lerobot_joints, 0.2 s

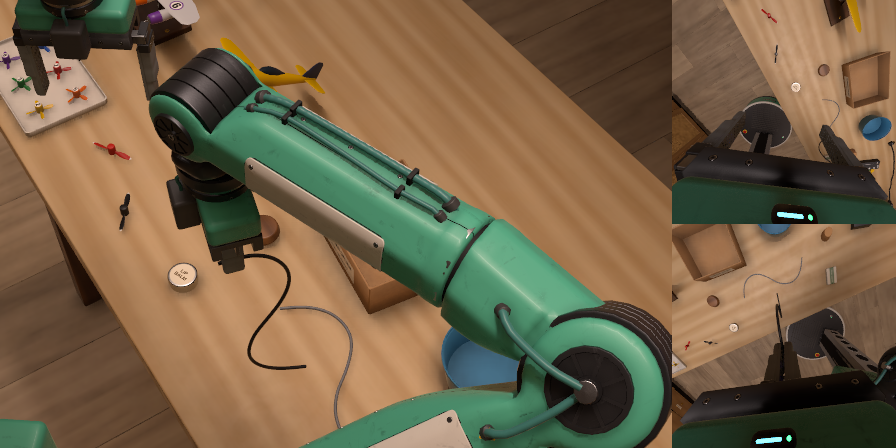R joints -15 123 51 127 134 -93 -54, 359 -277 352, 1 0 -100, -93 -37 -1, 3. L joints 122 0 -96 68 121 -97 68, 569 -102 364, 0 0 -100, 0 -100 0, 110. Torso joints 550. Camera -232 -430 1173, 61 5 -79, 7 -100 -1
{"right_j1.pos": -15.0, "right_j2.pos": 123.0, "right_j3.pos": 50.6, "right_j4.pos": 127.1, "right_j5.pos": 133.5, "right_j6.pos": -92.7, "right_j7.pos": -54.2, "right_grip.pos": 3, "left_j1.pos": 121.7, "left_j2.pos": 0.3, "left_j3.pos": -95.8, "left_j4.pos": 67.7, "left_j5.pos": 121.5, "left_j6.pos": -97.0, "left_j7.pos": 67.8, "left_grip.pos": 100, "t1.pos": 549.7}

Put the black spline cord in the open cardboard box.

{"right_j1.pos": -17.8, "right_j2.pos": 123.3, "right_j3.pos": 49.3, "right_j4.pos": 119.2, "right_j5.pos": 130.0, "right_j6.pos": -95.2, "right_j7.pos": -62.6, "right_grip.pos": 0, "left_j1.pos": 121.8, "left_j2.pos": 0.3, "left_j3.pos": -95.8, "left_j4.pos": 67.8, "left_j5.pos": 121.5, "left_j6.pos": -97.0, "left_j7.pos": 67.8, "left_grip.pos": 100, "t1.pos": 549.7}
